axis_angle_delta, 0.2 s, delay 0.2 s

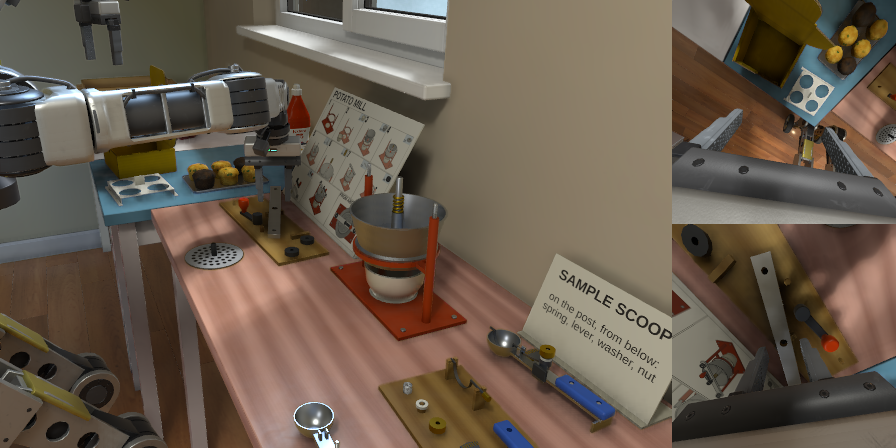R 548 -11 56, 3 6 -100, -82 57 1, 44. L 380 420 299, 0 0 -100, 16 -99 0, 110. Base. Camera -92 -1003 494, 58 71 -39, 78 -63 1

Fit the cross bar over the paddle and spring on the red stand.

right position: 0.1 0.2 -2.4; rotation: -0.32 -0.63 0.71 0.7
left position: 0.0 0.0 0.0
base: 0.0 0.0 0.0
